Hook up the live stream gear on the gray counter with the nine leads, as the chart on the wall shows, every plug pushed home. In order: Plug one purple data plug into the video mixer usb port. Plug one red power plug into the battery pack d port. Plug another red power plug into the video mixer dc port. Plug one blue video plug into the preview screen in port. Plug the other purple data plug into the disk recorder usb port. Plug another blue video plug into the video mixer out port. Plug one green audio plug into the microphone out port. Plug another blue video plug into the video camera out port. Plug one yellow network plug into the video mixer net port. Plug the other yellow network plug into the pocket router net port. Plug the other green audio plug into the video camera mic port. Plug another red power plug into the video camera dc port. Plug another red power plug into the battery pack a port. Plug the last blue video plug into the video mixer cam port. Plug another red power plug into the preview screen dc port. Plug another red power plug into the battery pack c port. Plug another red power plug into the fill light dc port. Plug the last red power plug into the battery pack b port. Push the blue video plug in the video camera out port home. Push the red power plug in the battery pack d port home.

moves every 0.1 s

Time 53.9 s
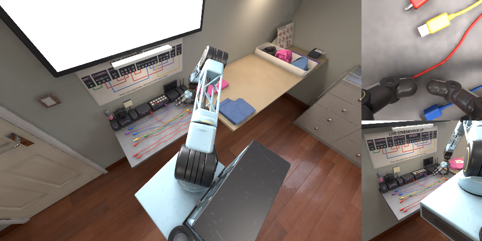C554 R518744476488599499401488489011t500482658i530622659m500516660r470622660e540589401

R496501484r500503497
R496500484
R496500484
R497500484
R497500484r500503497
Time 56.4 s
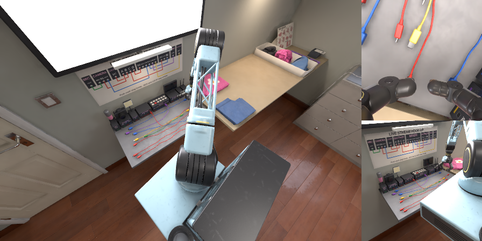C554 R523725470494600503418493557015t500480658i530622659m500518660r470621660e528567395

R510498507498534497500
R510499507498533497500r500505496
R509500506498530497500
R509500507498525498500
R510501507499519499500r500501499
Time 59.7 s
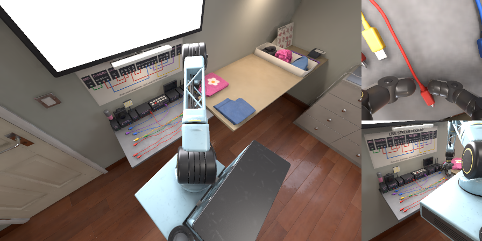C554 R529745473499600502482498598016t500479658i530622659m500518660r470625656e516584403

R500505500
R500500500m500501500
Rt500499501
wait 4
Rt500501501i500503497m500499500
Rt500505500m500495500
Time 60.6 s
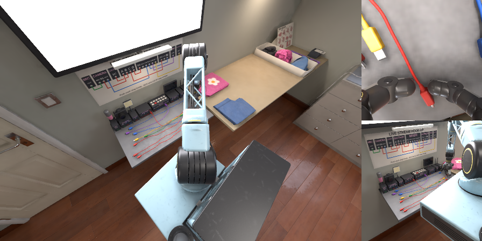C554 R529745473499600502483498598016t500479658i530622659m500519660r470625656e516585403

Rt500502500i500502498m500497499r500498501
Rt500504498i500499501m500494497r500495505
Rt500505497i500495504m500491495r500493506
Ri500492506m500492496r500492506
Rt500504498i500491507r500492506
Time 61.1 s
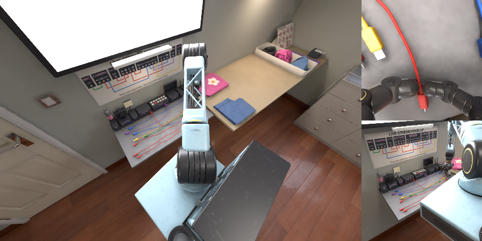C554 R529745473499600502482498598002t500485656i530618663m500510656r470619662e516585403

Rt500503500m500497500r500492506
Rt500501501i500492506m500501502r500492505
Rt500501501i500497502r500492505
R500501498t500502500m500499501r500492505
Rr500493505
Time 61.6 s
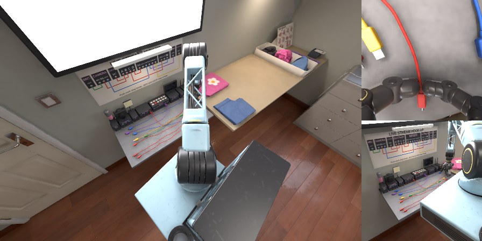C554 R529745473499600503482496598002t500485657i530615665m500510658r470613666e516584403

Ri500496503m500499500
Rt500501500i500496502r500494504
Rt500503499i500499501m500497499r500497502
R502502499i500501499r500499501
R503502499i500499500r500501500
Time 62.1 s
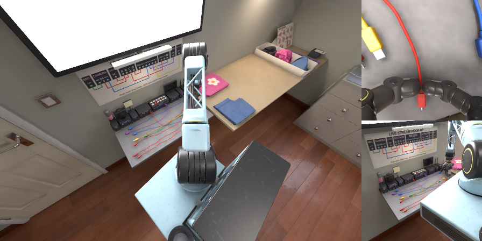C554 R529745473499600504482496598000t500487657i530615665m500510659r470613666e516584403

R504502500i500503497
R504502500i500505496r500500499
Rr500503498
R503502500498500499500r500502498
R503501500r500499500
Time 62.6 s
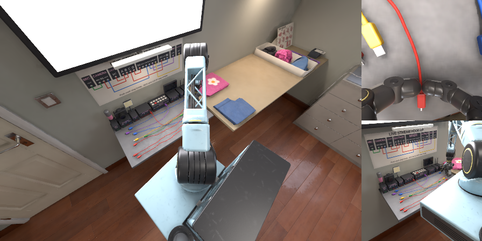C554 R530745474499600503482497598000t500487657i530616664m500510659r470618663e517584403

Rr500501499
R502501500
hold
hold
R500500500500500500500
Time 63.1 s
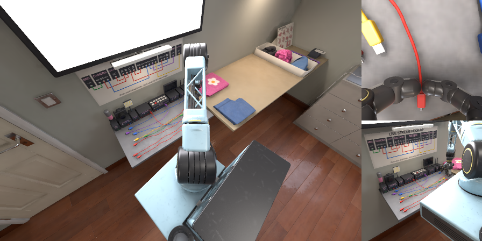C554 R531745474500600503481497598000t500487657i530617664m500510659r470616664e517584403

hold
hold
hold
hold
Rt500501499i500503497m500498499r500504497
